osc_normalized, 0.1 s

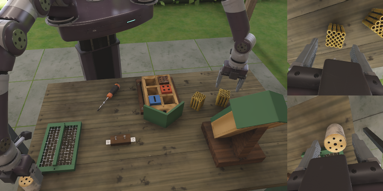R 464 -511 69, 0 -1 -100, -52 -85 1, 77. L 514 365 114, 0 -1 -100, -76 -64 1, 78. Base. Camera 911 -325 763, -60 36 -71, 52 86 0

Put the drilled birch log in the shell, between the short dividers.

[0.000, 0.000, 0.000, 0.000, 0.000, 0.000, 0.05, 0.000, 0.000, 0.000, 0.000, 0.000, 0.000, -0.66, 0.000, 0.000, 0.000]
